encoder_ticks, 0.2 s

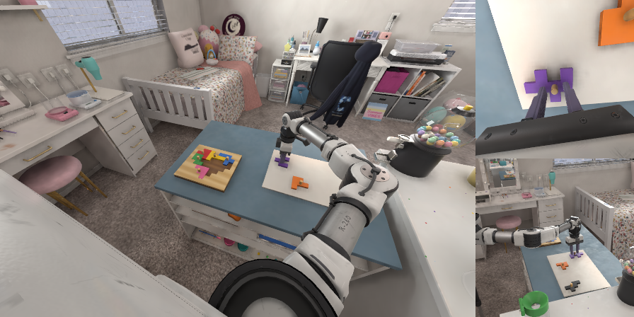R joints 29 91 -96 73 92 -85 -58, 856 78 33, 0 -1 -100, -98 -21 0, 32. Torso joints 525. Base. Camera 243 35 599, 64 31 -71, 43 -90 0
2375,3087,953,2877,3099,1083,1388,32,525,0,0,2048

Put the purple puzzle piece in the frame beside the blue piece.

2375,3087,953,2878,3099,1084,1388,0,525,0,0,2048
